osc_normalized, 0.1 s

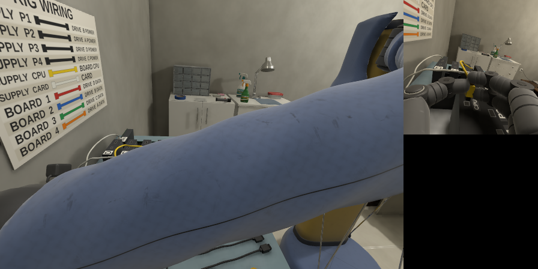R 264 -1043 984, -99 12 -7, 11 98 19, 0, tips 0 -13 158, 15 4 160, -15 13 161. Base. Camera 622 -898 1231, -91 9 -41, 6 100 7

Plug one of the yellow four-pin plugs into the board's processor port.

[-0.014, 0.008, -0.025, 0.080, 0.037, -0.001, 1.00, 0.000, 0.000, 0.000, 0.000, 0.000, 0.000, 0.000, 0.000, 0.000, 0.000, 0.000, 0.000]
